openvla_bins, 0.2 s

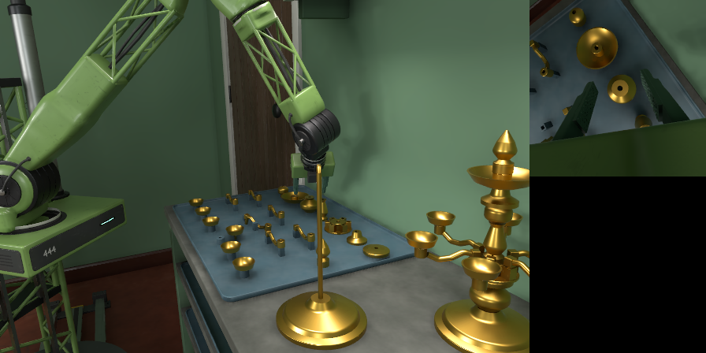R 128 38 1177, 2 61 79, 100 -5 2, 68. Base. Camera 1170, -5 -97 -25

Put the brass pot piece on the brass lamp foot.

128 133 129 128 128 128 167 128 128 128
